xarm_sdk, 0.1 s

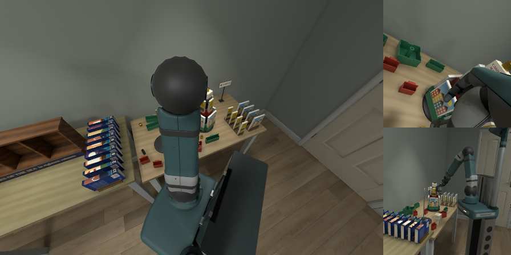R 237 -394 275, -2 -2 -100, 41 -91 1, 23, tips 15 20 124, 15 73 125, 6 43 74. Base. Head -62 50. Camera -25 105 873, 29 -57 -77, -89 -46 0
arm.set_servo_cartesian([236.8, -393.6, 274.8, 179.4, 1.4, 24.1])
arm.set_gripper_position(205)
arm.move_thumb(15.0, 20.0, 124.2)
arm.move_index(15.4, 72.8, 125.2)
arm.move_middle(6.2, 43.4, 74.3)
base.move(0.0, 0.0, 0.0)
head.move(-62.5, 50.3)

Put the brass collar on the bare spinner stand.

arm.set_servo_cartesian([199.3, -419.1, 217.7, 179.0, -2.2, 13.1])
arm.move_thumb(15.2, 19.9, 124.2)
arm.move_index(15.3, 72.8, 125.2)
arm.move_middle(6.2, 43.5, 74.5)
head.move(-62.4, 50.3)
